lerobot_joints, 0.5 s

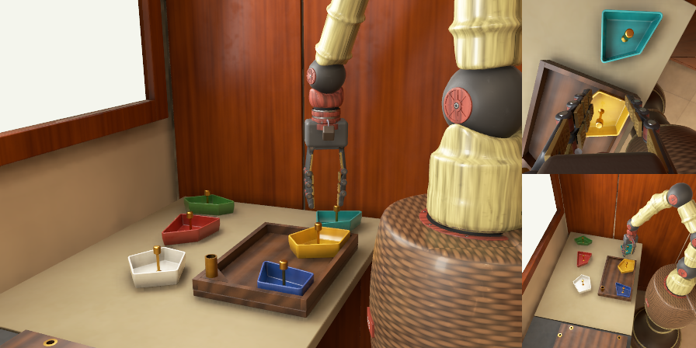R joints 59 3 41 107 1 28 27, 253 -372 120, 1 0 -100, -100 -4 -1, 54. Torso joints 255. Base. Camera 333 893 517, 5 -96 -26, -100 -5 -3
{"j1.pos": 59.4, "j2.pos": 3.0, "j3.pos": 41.1, "j4.pos": 107.3, "j5.pos": 0.7, "j6.pos": 28.3, "j7.pos": 27.4, "grip.pos": 41, "t1.pos": 255.5, "forward.pos": 0.0, "left.pos": 0.0, "turn_left.pos": 0.0}

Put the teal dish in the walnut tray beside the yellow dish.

{"j1.pos": 67.8, "j2.pos": 12.9, "j3.pos": 38.7, "j4.pos": 96.2, "j5.pos": -0.5, "j6.pos": 32.0, "j7.pos": -1.3, "grip.pos": 41, "t1.pos": 255.4, "forward.pos": 0.0, "left.pos": 0.1, "turn_left.pos": 0.0}
